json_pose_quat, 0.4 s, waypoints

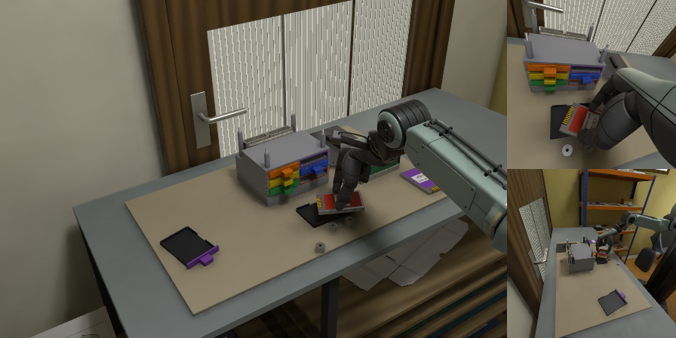R 642 107 60, 7 29 -95, 94 -34 -4, 26, tips 20 24 149, 20 86 150, 8 54 76, -13 51 68. Base. Camera -113 491 654, 82 -22 -53, -29 -95 -6
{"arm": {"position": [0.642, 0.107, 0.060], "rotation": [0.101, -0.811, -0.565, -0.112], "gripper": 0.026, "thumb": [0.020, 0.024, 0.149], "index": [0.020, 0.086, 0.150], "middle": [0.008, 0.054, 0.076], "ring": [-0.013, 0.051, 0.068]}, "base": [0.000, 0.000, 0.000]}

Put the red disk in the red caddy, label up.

{"arm": {"position": [0.655, 0.130, 0.056], "rotation": [0.124, -0.672, -0.726, -0.079], "gripper": 0.011, "thumb": [0.021, 0.044, 0.145], "index": [0.023, 0.065, 0.145], "middle": [0.008, 0.053, 0.076]}}
